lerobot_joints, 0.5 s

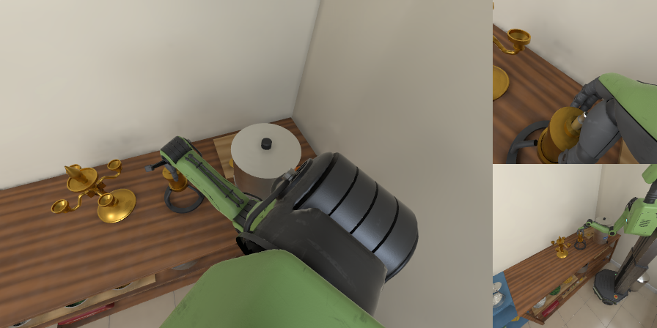R joints 15 5 95 -76 25, 568 -195 202, 1 17 -99, 93 -37 -5, 62, tips 12 7 124, 24 83 125, 7 83 125, -10 42 56. Torso joints 863. Base. Camera 95 -56 846, 35 -44 -83, -78 -63 0
{"j1.pos": 15.2, "j2.pos": 5.4, "j3.pos": 95.0, "j4.pos": -75.6, "j5.pos": 25.2, "grip.pos": 64, "thumb_x.pos": 11.9, "thumb_y.pos": 6.7, "thumb_z.pos": 124.3, "index_x.pos": 24.1, "index_y.pos": 83.1, "index_z.pos": 125.4, "middle_x.pos": 6.8, "middle_y.pos": 83.4, "middle_z.pos": 125.1, "ring_x.pos": -9.9, "ring_y.pos": 41.8, "ring_z.pos": 56.5, "t1.pos": 862.6, "forward.pos": 0.0, "left.pos": 0.0, "turn_left.pos": 0.0}

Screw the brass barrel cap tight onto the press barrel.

{"j1.pos": 15.0, "j2.pos": 5.6, "j3.pos": 95.7, "j4.pos": -75.9, "j5.pos": 26.9, "grip.pos": 63, "thumb_x.pos": 12.4, "thumb_y.pos": 5.6, "thumb_z.pos": 124.3, "index_x.pos": 24.1, "index_y.pos": 84.2, "index_z.pos": 125.4, "middle_x.pos": 6.7, "middle_y.pos": 84.4, "middle_z.pos": 125.1, "ring_x.pos": -9.8, "ring_y.pos": 42.4, "ring_z.pos": 55.9, "t1.pos": 862.6, "forward.pos": 0.0, "left.pos": 0.0, "turn_left.pos": 0.0}
